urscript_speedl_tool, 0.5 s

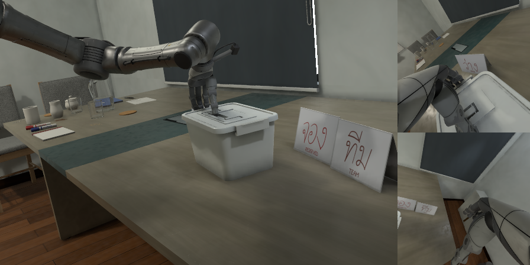R 16 -192 661, 0 100 0, 98 0 -18, 104, tips 9 -10 133, 25 112 135, 7 113 135, -11 113 131. L 4 223 1106, 7 100 -3, 30 -5 -95, 104, tips 8 15 131, 25 -108 135, 6 -103 135, -12 -103 131. Camera 373, -3 25 97, 99 14 0

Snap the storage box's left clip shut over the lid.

speedl(in_tool([0.000, 0.000, 0.000, 0.00, 0.00, 0.00]), a=5) # right
rq_move(0) # right
set_thumb([0.000, 0.000, 0.000]) # right
set_index([0.000, 0.000, 0.000]) # right
set_middle([0.000, 0.000, 0.000]) # right
set_ring([0.000, 0.000, 0.000]) # right
speedl(in_tool([-0.004, 0.011, 0.010, 0.01, 0.00, 0.00]), a=5) # left
rq_move(0) # left
set_thumb([0.000, 0.000, 0.000]) # left
set_index([0.000, -0.002, 0.000]) # left
set_middle([0.000, -0.003, 0.000]) # left
set_ring([0.000, 0.000, 0.000]) # left
